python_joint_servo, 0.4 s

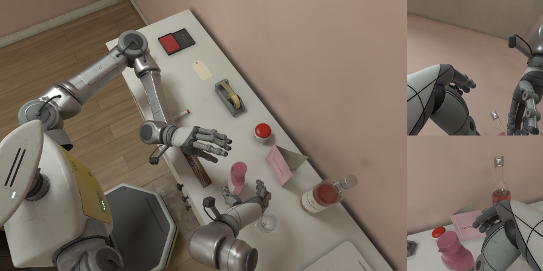R joints 32 77 0 132 -110 73 -84, 519 -233 1045, 31 64 -70, 90 -44 0, 81, tips 11 2 134, 25 100 136, 6 100 135, -11 100 131. L joints 78 42 -88 126 -51 -60 124, 495 -132 1099, 57 -79 -23, -16 17 -97, 104, tips 9 10 133, 25 -112 135, 6 -113 135, -11 -113 131. Torso joints 598. Camera 334 -347 1816, 20 37 -91, 87 -50 -1
right.servo_j([0.562, 1.345, -0.009, 2.300, -1.926, 1.281, -1.457])
right.gripper.move(0.081)
right.move_thumb(0.011, 0.002, 0.134)
right.move_index(0.025, 0.100, 0.136)
right.move_middle(0.006, 0.100, 0.135)
right.move_ring(-0.011, 0.100, 0.131)
left.servo_j([1.362, 0.731, -1.530, 2.206, -0.891, -1.039, 2.157])
left.gripper.move(0.104)
left.move_thumb(0.009, 0.010, 0.133)
left.move_index(0.025, -0.112, 0.135)
left.move_middle(0.006, -0.113, 0.135)
left.move_ring(-0.011, -0.113, 0.131)
torso.move(0.598)

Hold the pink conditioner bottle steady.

right.servo_j([0.585, 1.296, -0.077, 2.317, -2.002, 1.290, -1.426])
right.gripper.move(0.072)
right.move_thumb(0.012, 0.006, 0.134)
right.move_index(0.025, 0.096, 0.136)
right.move_middle(0.006, 0.093, 0.135)
right.move_ring(-0.011, 0.094, 0.131)
left.servo_j([1.363, 0.719, -1.527, 2.194, -0.888, -1.038, 2.155])
